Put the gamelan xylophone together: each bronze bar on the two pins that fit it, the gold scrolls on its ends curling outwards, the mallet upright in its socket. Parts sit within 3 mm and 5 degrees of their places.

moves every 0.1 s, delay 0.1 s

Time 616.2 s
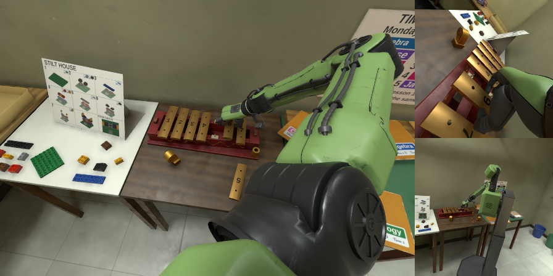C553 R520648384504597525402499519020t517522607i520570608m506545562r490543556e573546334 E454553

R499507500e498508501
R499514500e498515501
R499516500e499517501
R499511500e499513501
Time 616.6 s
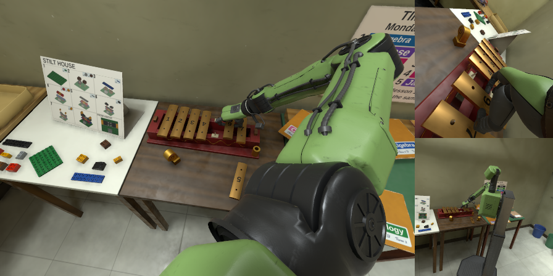C552 R520648384504597525402499519020t517522607i520570608m506545562r490543556e573546334 E454553

Re499505501
hold
hold
hold
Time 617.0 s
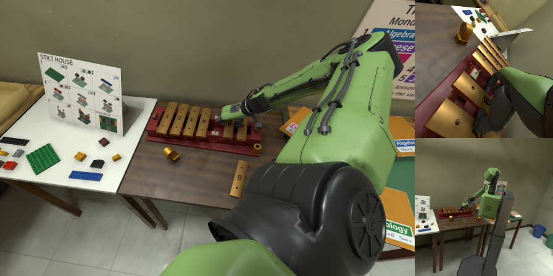C552 R520648384505597525402500519020t517522607i520570608m506545562r490543556e573545334 E454553

R500501500t501515495i500485492
Rt501507498i500493497
Rt500499500i501500500
Rt500498500i501502500
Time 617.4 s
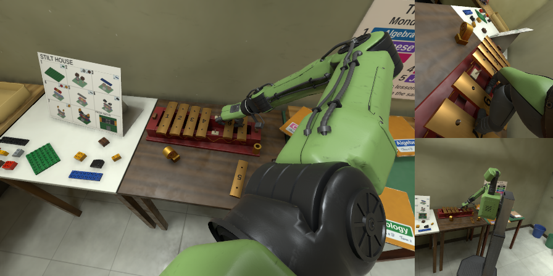C552 R520647385505597525402500519021t516522608i518570607m506545562r490543556e573545335 E454553

Rt500497500i501503500
Rt500496500i500505500
Rt499495500i499505500m500499504r500498504
Rt499496499i497503500m500499506r500499505
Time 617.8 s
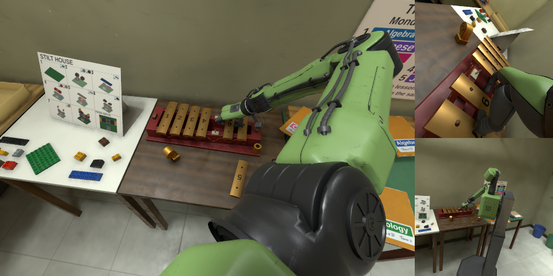C552 R520647385505597525402500519024t516520607i520573608m506545562r490543556e573545335 E454553

Rt499496499m500501507r500499506
Rm500500506r500499506
Rt501498499m500500505
Rm500499504r500499503
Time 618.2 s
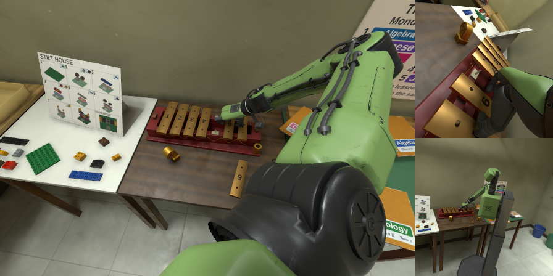C552 R520647385505597525402500519029t515516607i517576608m506544570r490541562e573545335 E454553

hold
R500500499i499500500r500500501
R500496499t501499499r500500501e501496500
R500489499e501489500
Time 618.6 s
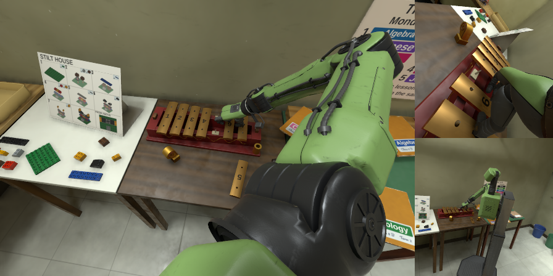C552 R520647385505597525402500519029t515516607i516576608m506543574r490540565e573545334 E454553

R500483499t501500499e501483500
R500481499t500501500e500482500
R500486500e500487500
hold
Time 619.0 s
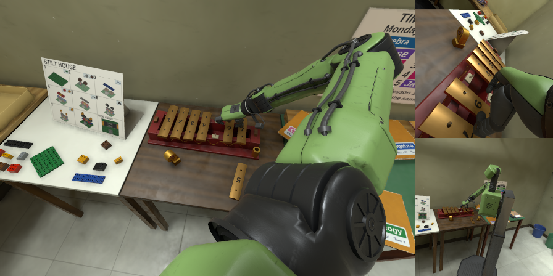C552 R520647384504597525402499519028t516517607i516576608m506543574r490540566e573546334 E454553

hold
hold
hold
hold
B497500502
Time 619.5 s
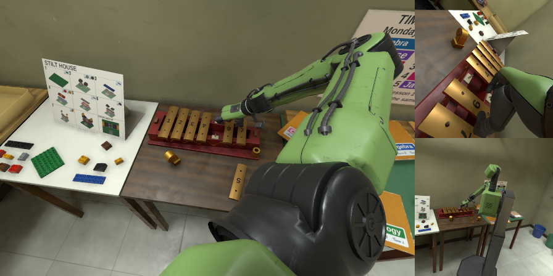C552 R520648384504597525402499519028t516517607i516576608m506543574r490540566e573545334 E454553

B487500508
B471500516
B457499525
R502497496 B449499530
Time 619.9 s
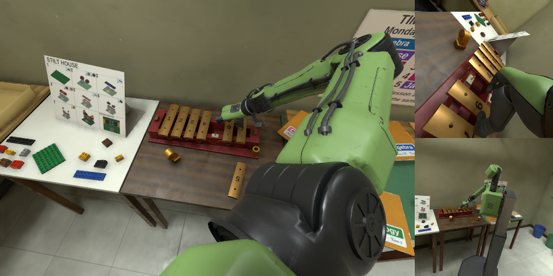C553 R521648384505597525402500519028t516517607i516576608m506543574r490540566e574545333 E454553

B448498530
B454499526
B467499518
B484500508
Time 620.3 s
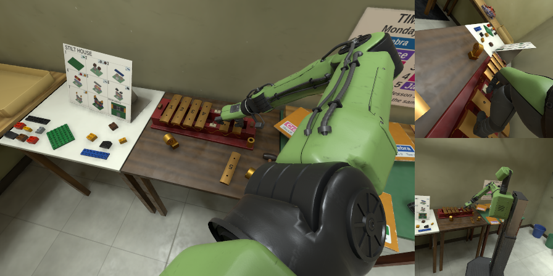C552 R520647385504597525402499519028t516517607i516576608m506543574r490540566e573545335 E454553

hold
R498502502
hold
hold
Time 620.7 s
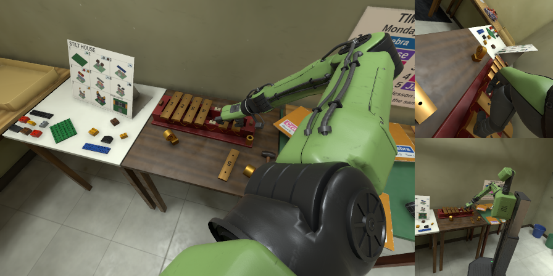C553 R520648384504597525402499519028t516517607i516576608m506543574r490540566e573545334 E454553

hold
hold
hold
R495504491500501501500t500499500i500501500
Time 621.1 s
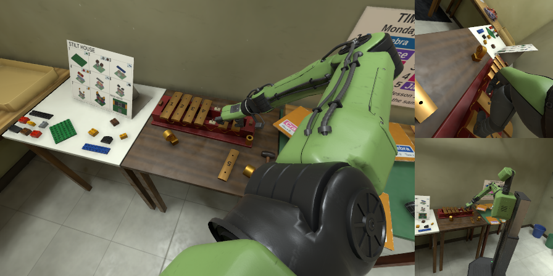C552 R520647384504597525402499519028t516517607i516576608m506543574r490540566e573546334 E454553

R491508481500503501500
R493513471501506501500
R497518465502507500500
R501520461502508500500
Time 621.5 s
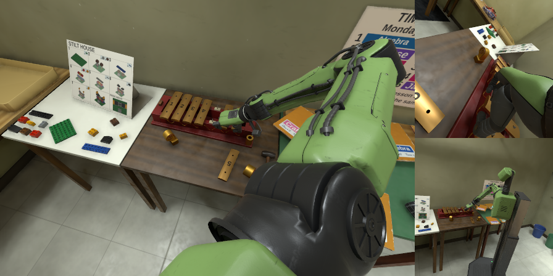C552 R518651377505597526403498524029t516516607i516577608m506543574r490540566e576549332 E454553

R502520460502509500500
R503519461501509499500
R504517463500508499500
R504513470500506498500
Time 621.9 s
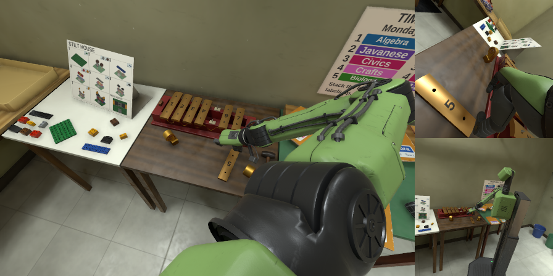C552 R519659361508596527407498536029t516516607i516577608m506543574r490540566e586562320 E454553

R504509478500505498500
R502505488
hold
R500500500
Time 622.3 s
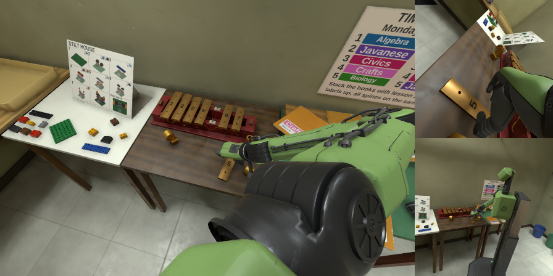C552 R520664351513596527410500543029t516516607i516577608m506543574r490540566e590570311 E454553

hold
hold
hold
hold
R501500500
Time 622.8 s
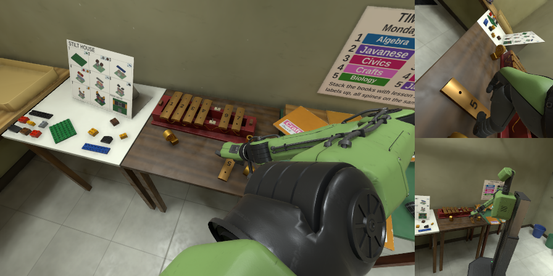C552 R521664351513596526410500543029t516516607i516577608m506543574r490540566e590570311 E454553

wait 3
R500502500
R500508500e500509499
R500517500e500517499
R499523500e500524498
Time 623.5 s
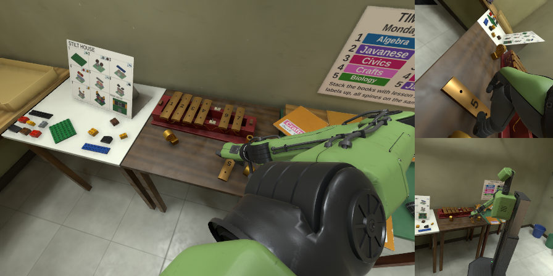C552 R521664351513596527410500543029t516516607i516577608m506543574r490540566e591571310 E454553

R499524501e500525498
R499521500e499520503
R499513500e499512503
hold
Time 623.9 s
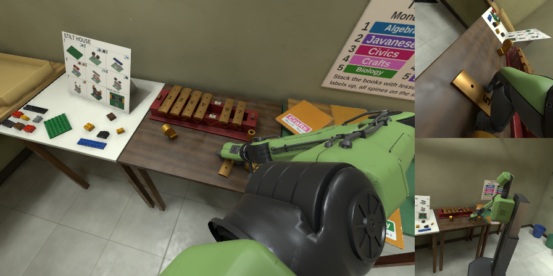C552 R521664351512596527410500543029t516516607i516577607m506543574r490540566e590571310 E454553

Ri500502501
Rt502500500
R502504500i499503502
hold
Rt502505500i500496502
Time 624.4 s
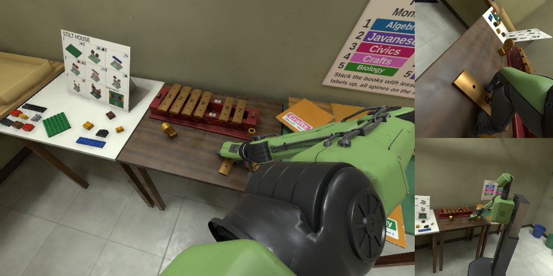C552 R520663351513596526410500543028t514517607i516576606m506543574r490540566e590569312 E454553

hold
Ri500496501
Rt501499500i500496501
Ri501496501
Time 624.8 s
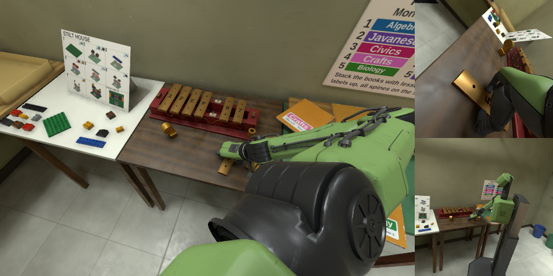C552 R520663352512596527410499543023t515520606i517573606m506543574r490540566e590570312 E454553

Ri500499501
Rt501505499i500496499m500500499r500500499
Rt502512497i502489497m500500497r500500497
Rt503519495i503483494
Rm500500497r500500497
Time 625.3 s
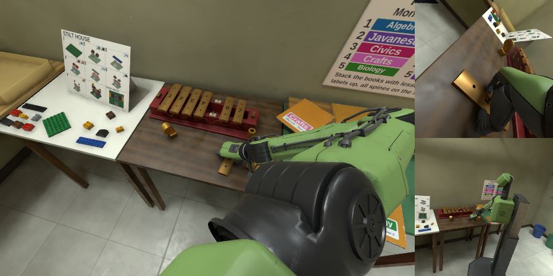C552 R520663351512596527410499543021t515522605i517572606m506544572r490540564e590570311 E454553

Rt503518495i503482494m500500497r500500497
Rm500500497
Rt503518494m500500497r500500497
hold
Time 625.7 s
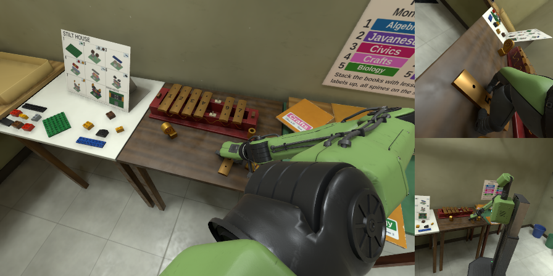C552 R520663351512596527410500543021t515522606i517572606m506544568r490540560e590570312 E454553

Rm500500497r500501497
R503502500
R503497500m500500497r500501498e501496497
R503489500e501488496
R501478499t501519493i503482492m500501498r500501499e500478501
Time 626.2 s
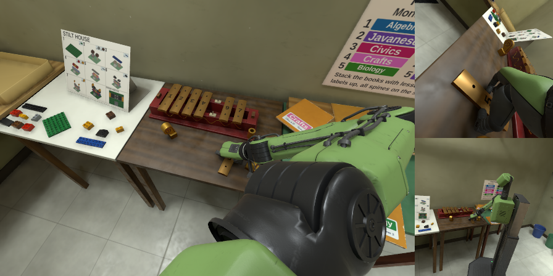C552 R520663351513596526410500543021t517522607i517571607m506544565r490541557e590570311 E454553

R499470498e497469508
R499468498e497467510
R499471499e498471506
R500473499e499474504
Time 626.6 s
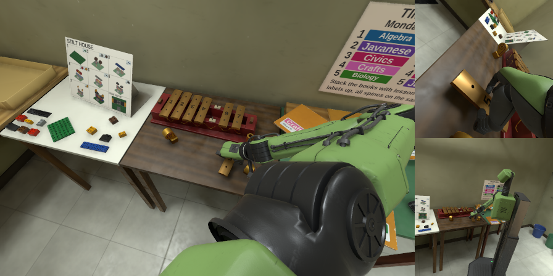C552 R521663351514596526410502543021t517522607i518571608m506545563r490542557e590568313 E454553

R501476498e500479499
R501482498e503487492
Re503498492
hold
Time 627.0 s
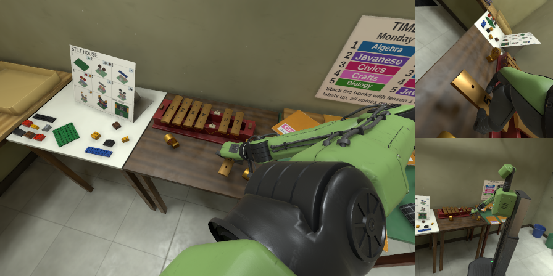C553 R521664351513596526410501543021t517522607i518571608m506545563r490542557e590569311 E454553

hold
hold
hold
B501500501
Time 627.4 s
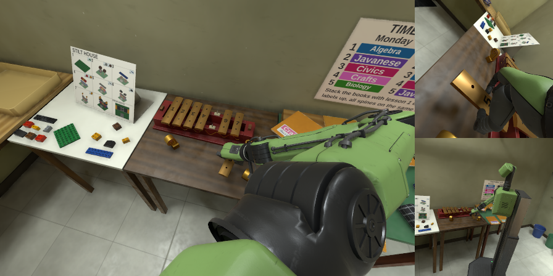C553 R521664351513596526410500543021t517522607i518571608m506545563r490542557e590570310 E454553

B510500510
B525501526
B539501541
B544502545
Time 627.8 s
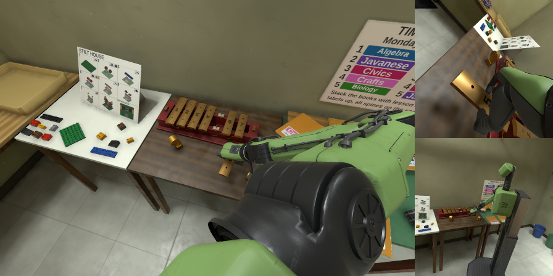C552 R520664352512596527410499543021t517522608i518571608m506545563r490542557e588571312 E454553

B539501540
B526501526
hold
hold
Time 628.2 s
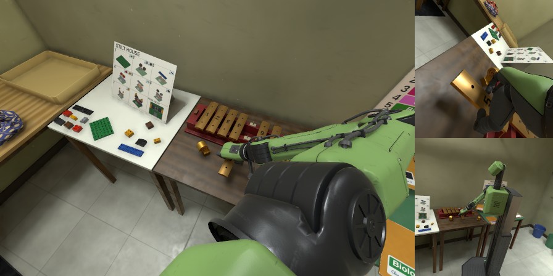C553 R522664350513596526410501543021t517522608i518571608m506545563r490542557e592570308 E454553

hold
hold
hold
hold
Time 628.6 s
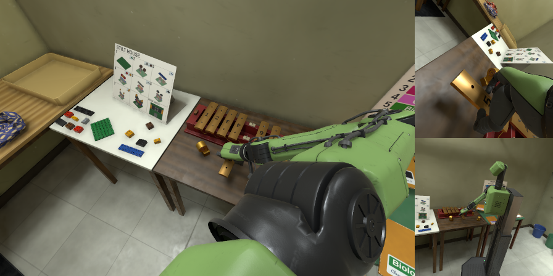C552 R520664351513596527410500543021t517522608i518571608m506545563r490542557e590571310 E454553

hold
hold
hold
hold
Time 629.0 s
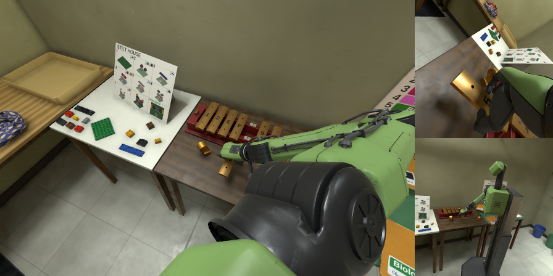C552 R521664351513596527410500543021t517522608i518571608m506545563r490542557e590570310 E454553

R493487508501499498500
R489476518503497497500
R492476533503497497500
R500482545502498498500
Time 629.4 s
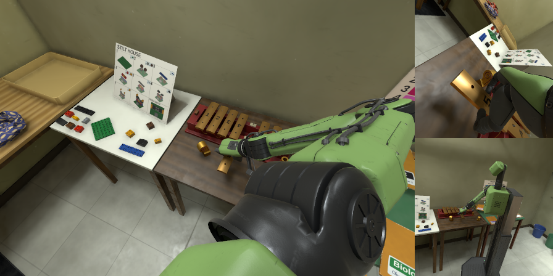C552 R519660355514595529409501541021t517522608i518571608m506545563r490542557e588565316 E454553

R509488551500499499500
R518492551498499501500
R527494548497499501500
R534495542496500501500
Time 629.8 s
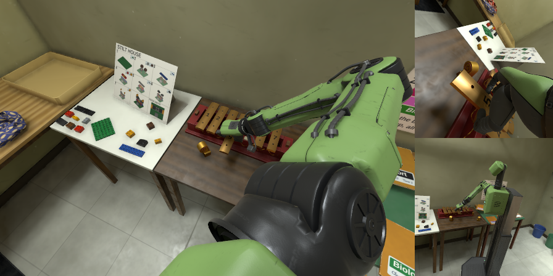C553 R523655375515595529408502539021t517522608i518571608m506545563r490542557e579552328 E454553

R540497533497501501500
R544500523498501501500
R540505510499502501500
R531507501
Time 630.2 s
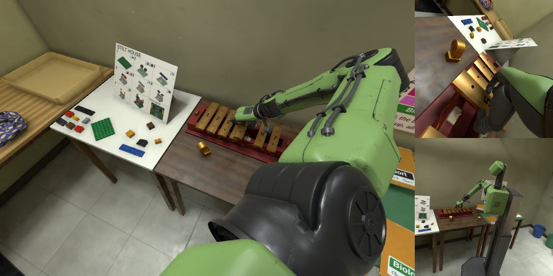C553 R539654389513596524408503539021t517522608i518571608m506545563r490542557e578551329 E454553

R516505498
hold
hold
R498499500
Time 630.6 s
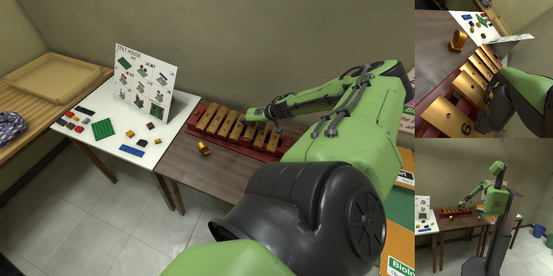C553 R548657390513596524408502540021t517522608i518571608m506545563r490542557e581554327 E454553

hold
hold
R499498500500501501500
R498498500500502502500
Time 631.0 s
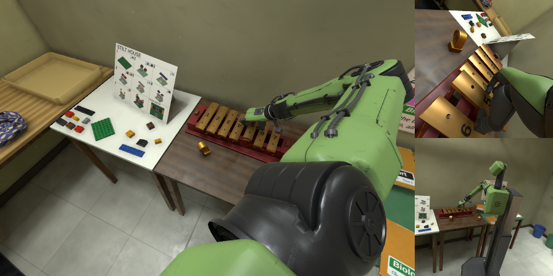C553 R547657390513596524409502540021t517522608i518571608m506545563r490542557e581554327 E454553

hold
R499498500501500501500t500519491r500501499
hold
hold
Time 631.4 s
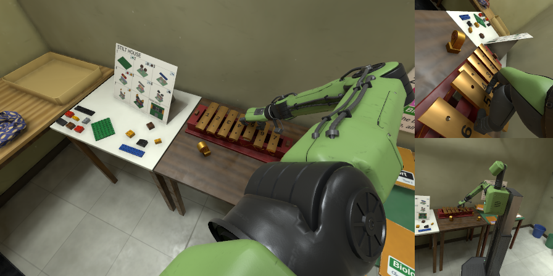C553 R547657390511597524409500542021t517522607i518571608m506545563r490543556e582555326 E454553

R499499499
R499503499e498505502
R499510500e499512502
R499516500e499517502
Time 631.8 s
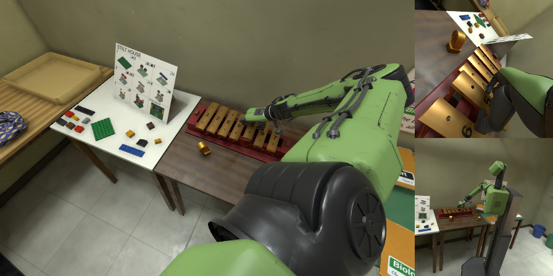C552 R547657390511596524409500542021t516522607i518571608m506545563r490543556e582556326 E454553

R499515501e498517502
R499508501e498510502
Re499504501
hold
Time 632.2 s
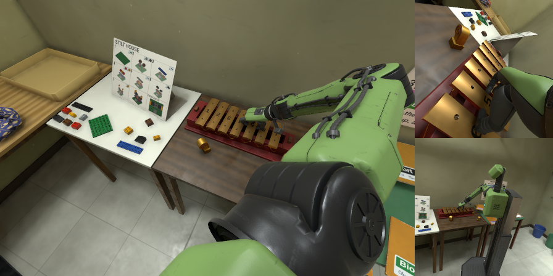C553 R547657390511596524409500542021t516522607i518571608m506545563r490543556e581555326 E454553

R500499499
hold
R500501499t501517493i502483492
Rt500508497i501492497
